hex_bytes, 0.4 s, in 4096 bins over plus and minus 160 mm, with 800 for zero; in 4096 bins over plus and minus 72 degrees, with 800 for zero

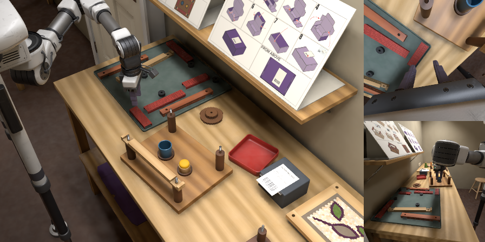R -213 1073 1209, 1 100 -1, -14 -1 -99, 44. Base. Camera 2018, -3 70 71, 100 4 0

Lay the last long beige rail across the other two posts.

68439694A8068016B098F800800800
